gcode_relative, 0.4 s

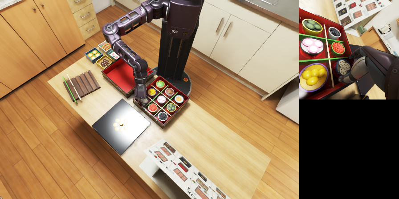R 560 -144 64, 0 0 -100, 98 21 0, 42, tips 13 2 105, 13 77 106, 5 37 62, -8 33 55, -18 33 50. Base. Camera 976 -43 879, -46 -7 -89, -18 98 2

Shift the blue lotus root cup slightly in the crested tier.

G91 G1 X-0.3 Y0.3 Z-12.9 A0.1 B0.1 C0.5 S36.7
M100 (thumb) 0.1 4.2 0.0
M100 (index) 0.0 -4.1 0.0
